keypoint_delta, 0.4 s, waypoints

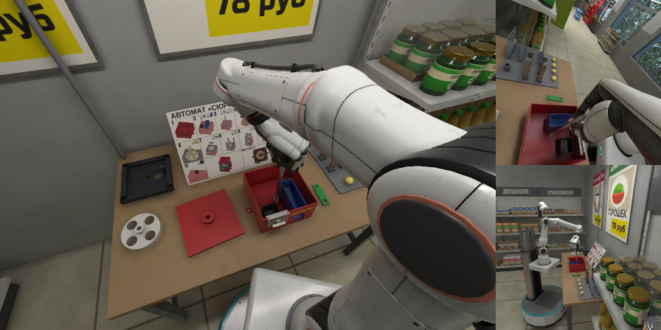R 109 490 416, 0 100 1, 97 1 -22, 0, tips 21 51 177, 23 82 178, 9 62 102, -14 57 90, -30 56 82. Base. Camera 722, 0 77 64, 100 0 0

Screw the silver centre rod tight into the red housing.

R498500503511501511489501484t501511497i501490496m500500493r500501494l501501495 B500501500
